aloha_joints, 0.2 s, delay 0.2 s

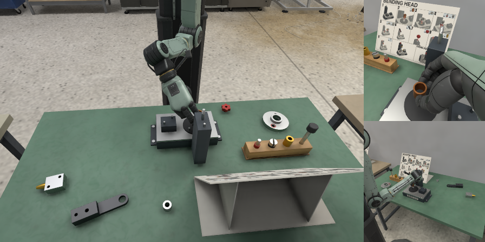R joints 32 -10 119 40 -86 -16, 459 -30 124, -1 49 -87, 100 0 -1, 25, tips 19 35 148, 31 81 150, 8 77 149, -13 52 67. Torso joints 785. Base. Camera 993 -177 677, -67 12 -73, 15 99 2
[0.553, -0.173, 2.071, 0.704, -1.509, -0.275, 0.22, 0.019, 0.035, 0.148, 0.031, 0.081, 0.150, 0.008, 0.077, 0.149, -0.013, 0.052, 0.067, 0.785, 0.000, 0.000, 0.000]

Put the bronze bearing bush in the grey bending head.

[0.574, -0.165, 2.066, 0.709, -1.527, -0.288, 0.09, 0.021, 0.044, 0.146, 0.030, 0.073, 0.148, 0.008, 0.075, 0.148, -0.013, 0.052, 0.067, 0.785, 0.000, 0.000, 0.000]
